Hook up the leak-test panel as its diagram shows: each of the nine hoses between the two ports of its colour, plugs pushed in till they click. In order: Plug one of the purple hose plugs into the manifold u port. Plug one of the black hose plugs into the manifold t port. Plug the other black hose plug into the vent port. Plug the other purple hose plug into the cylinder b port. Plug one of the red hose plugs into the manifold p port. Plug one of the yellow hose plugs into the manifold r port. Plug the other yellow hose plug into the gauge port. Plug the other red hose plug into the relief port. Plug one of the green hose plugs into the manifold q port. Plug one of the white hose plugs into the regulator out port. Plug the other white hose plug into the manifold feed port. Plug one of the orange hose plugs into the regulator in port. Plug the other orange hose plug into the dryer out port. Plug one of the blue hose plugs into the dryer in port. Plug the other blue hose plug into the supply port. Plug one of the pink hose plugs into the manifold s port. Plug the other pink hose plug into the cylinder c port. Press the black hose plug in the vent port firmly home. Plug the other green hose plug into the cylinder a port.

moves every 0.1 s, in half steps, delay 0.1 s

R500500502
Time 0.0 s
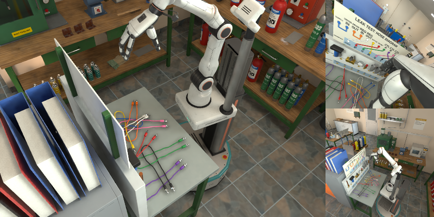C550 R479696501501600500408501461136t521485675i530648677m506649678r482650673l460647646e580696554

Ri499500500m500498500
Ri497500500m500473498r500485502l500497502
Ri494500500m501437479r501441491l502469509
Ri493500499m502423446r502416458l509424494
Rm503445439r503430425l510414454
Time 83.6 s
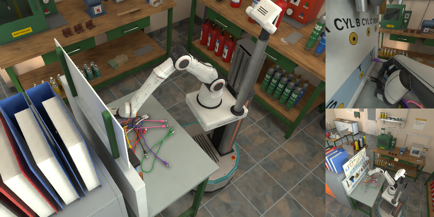C550 R409845498459587471443501582000t525557656i531576656m510564589r486561579l469559572e527721522

hold
hold
hold
hold
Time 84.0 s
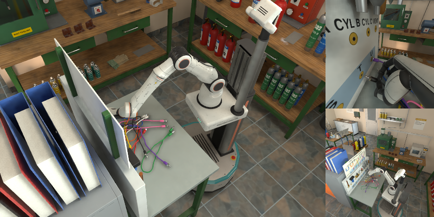C550 R409845498459587471443500582000t525557656i531576656m510564589r486561579l469559572e527721522

hold
hold
hold
R498494498
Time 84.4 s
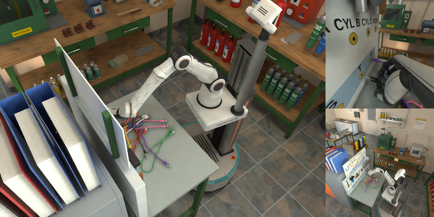C550 R409845498459587471443500582000t525557656i531576656m510564589r486561579l469559572e527721522

R495490493
R493490491
R495494493
R498496498
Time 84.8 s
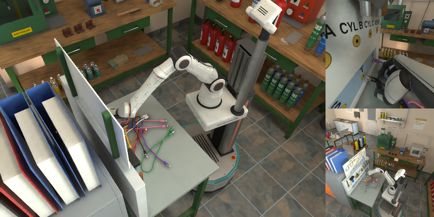C550 R408844497459587471443500582000t525557656i531576656m510564589r486561579l469559572e527721521

R498494498
hold
hold
hold
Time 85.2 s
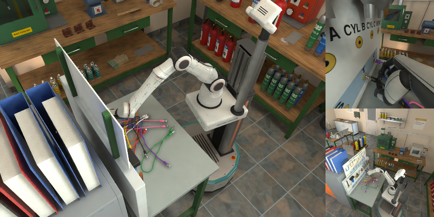C550 R407844496459587471443500582000t525557656i531576656m510564589r486561579l469559572e527721521

hold
hold
hold
hold
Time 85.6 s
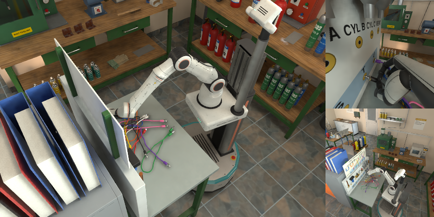C550 R407844496459587471443501582000t525557656i531576656m510564589r486561579l469559572e527721521

R502494500498500502500
R506490499495498505500t502521487i499482489
R506488499495498507500t502522486i499481488
R506488497497500508500
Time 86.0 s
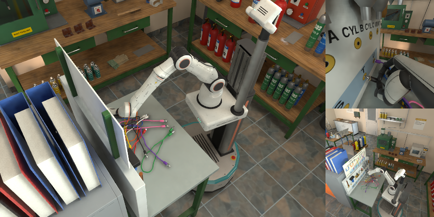C550 R408843496457585469442501582000t524557656i529576656m510564589r486561579l469559572e527720521

R506488497497500506500t503519489i501484491m500501499
R504488497495498505500t503518489
R503488496495498507500t504520488i502482490
R504488497495500507500t505523486i504480488
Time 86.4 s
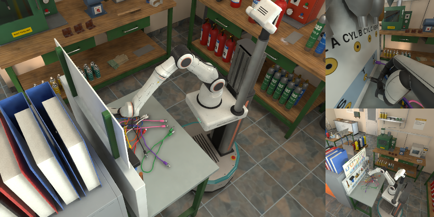C550 R409841495454582466442501581000t522557656i526577656m509565588r486561579l469559572e529718522

R503486496495500507500
R501486494495498507500
R501488494495498507500
R499488494495500505500m500499501
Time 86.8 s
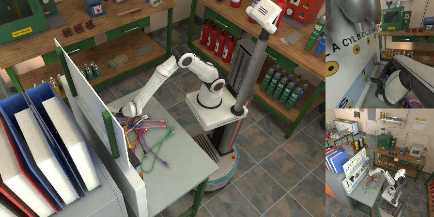C550 R409838494450578464442500581000t522557656i526577656m510565588r486561579l469559572e530717522

R499490494497500504500
hold
hold
hold
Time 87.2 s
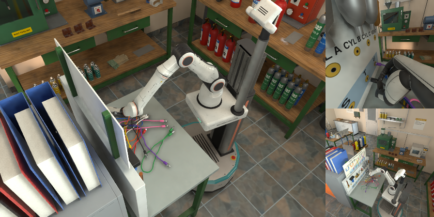C550 R409837493448577463442500581000t522557656i526577656m510564589r486561579l469559572e531717522

hold
hold
hold
hold
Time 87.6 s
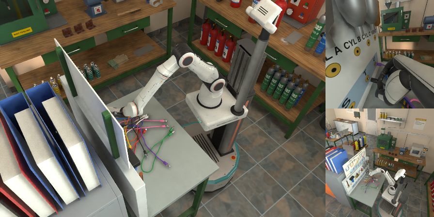C550 R409837493448577462442500581000t522557656i526577656m510564589r486561579l469559572e531717522

hold
hold
hold
R500498500498500502500
R498496500497500506500
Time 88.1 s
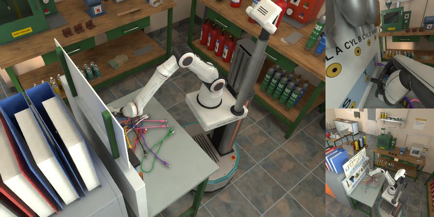C550 R409837493448577462442500581000t522557656i526577656m510564589r486561579l469559572e531717522

R496496497
R496496497497500504500
R495496495
R493498493
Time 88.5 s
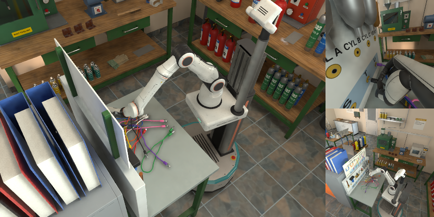C550 R408837493446574461442500581000t522557656i526577656m510564589r486561579l469559572e531717522

R491496491
R489496491
R487496488
R485496488
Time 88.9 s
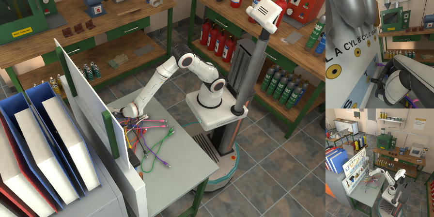C550 R408837493446574461442500581000t522557656i526577656m510564589r486561579l469559572e530718522

R484494486
R487496488
hold
hold
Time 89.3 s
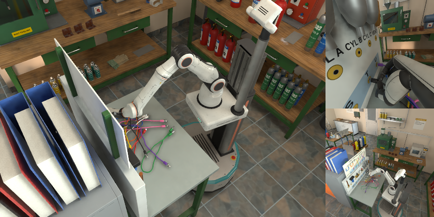C550 R407837492446574461442500582000t522557656i526577656m510564589r486561579l469559572e529718522

R493496491
R499496496
R502496500
R506496503
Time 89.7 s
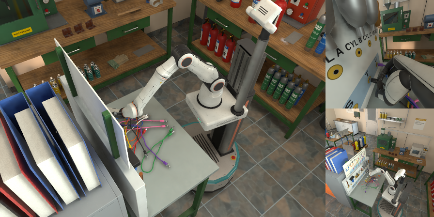C550 R407837492446574461442500581000t522557656i526577656m510564589r486561579l469559572e530718522

hold
hold
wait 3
Rt505520487i504482489m500500501r500500501l500500501
Rt503507493i501494495m500497505r500497504l501500504
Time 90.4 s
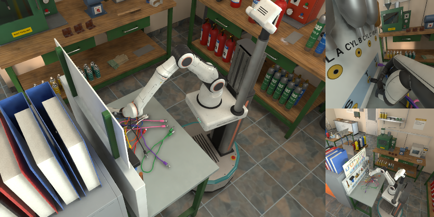C550 R407837492446574461442500581000t522558656i526577656m510564589r486561579l469559572e530718522

Rt502491498i499508499m499500508r500499507l501497509
Rt502486500i498513500m499499509r500498508l501497507
Rt501485501i498514501r500499505
Rt500492501i499507501m500500503r500500503l500500502
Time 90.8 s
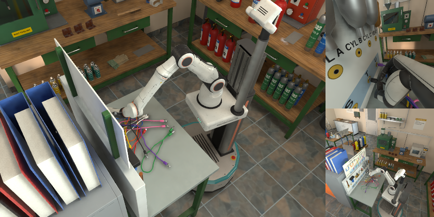C550 R408837492446574461442500581001t524551654i526583655m509562597r486559586l469557580e530718522

Rt500498500m500500503r500500503l500500502
Ri500499500m500500503l501500502
R509490507m500500503r500500503l501500502
R520474515m500500503r500500502l501500502
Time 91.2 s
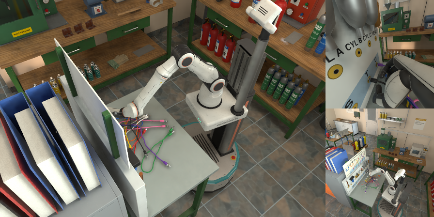C550 R408837492446574461442500581012t524543655i525591656m509562601r486558591l469556582e530717522

R535460527m500500503r500499502l500499502
R550454537
R559458542500496500500r500499501
R563466543502490498500l501500500
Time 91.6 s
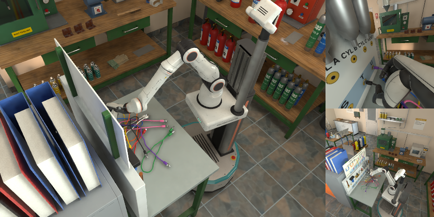C550 R415829497445574461442500581011t524543655i525590656m509561605r486558593l469555584e538711526

R556478534502484498500
R544488520502478498500
R535494507502476498500
R530496500502476498500
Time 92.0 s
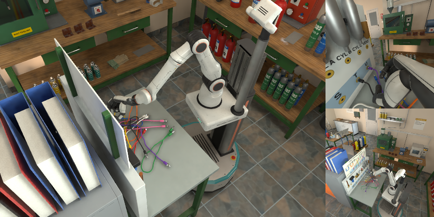C550 R427824504450575456433499574011t524543655i525590656m509561605r486557594l470555584e549703534

R527498495500478500500
R525500491500478500500
R524500487502478498500
R522500487502480498500
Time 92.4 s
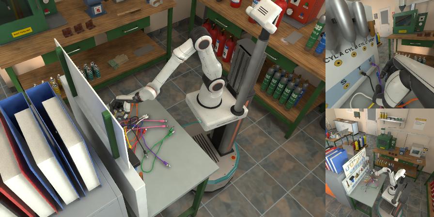C550 R433824502459576449421498561011t524543655i525590656m509561605r486557594l470555584e553701537

R520504486500480500500
R518502486500480500500
R518502484502480500500
R520500484502480500500
